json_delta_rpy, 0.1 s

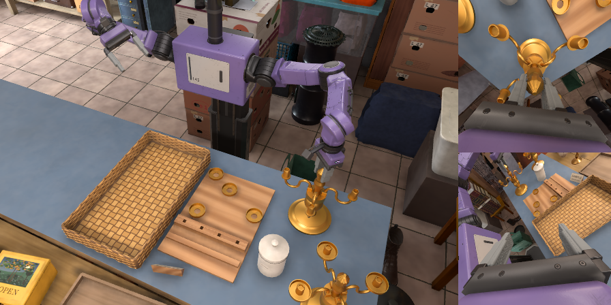R 400 -153 434, 16 74 -66, 88 -41 -24, 94. L 474 576 243, 0 -1 -100, -74 -67 0, 33. Base. Camera 1272 596 1101, -64 -28 -72, -40 92 1

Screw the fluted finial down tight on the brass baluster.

{"left": {"position": {"x": 0.9, "y": 0.5, "z": -0.1}, "rotation": {"roll": 0.0, "pitch": 0.0, "yaw": -11.4}, "grip": 0.29}}
